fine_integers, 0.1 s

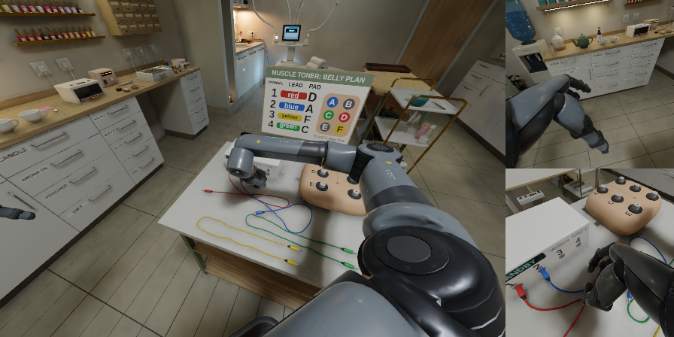R 569 -252 80, 53 14 -84, -28 -90 -33, 9, tips 17 28 107, 26 64 109, 6 44 75, -13 40 66. L 580 364 265, 40 -27 -88, -64 -77 -6, 71, tips 17 13 122, 29 -105 124, 6 -44 75, -13 -40 67. Base. Head -27 42. Camera 125 -38 594, 66 -34 -67, -45 -89 0
56941,-25192,7964,-27415,5356,-7492,914,1741,2848,10741,2555,6438,10887,560,4386,7480,-1312,4033,6646,58005,36385,26550,27522,-10223,7300,7094,1684,1294,12185,2896,-10491,12352,560,-4410,7497,-1310,-4027,6700,0,0,0,-4718,7330

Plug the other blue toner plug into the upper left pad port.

55069,-25329,7900,-27857,3137,-7041,960,1733,2838,10781,2525,6426,10879,560,4351,7429,-1336,4042,6602,58011,36401,26543,27529,-10217,7310,7102,1683,1262,12196,2905,-10494,12350,560,-4409,7487,-1291,-4028,6690,0,0,-3,-4696,7338
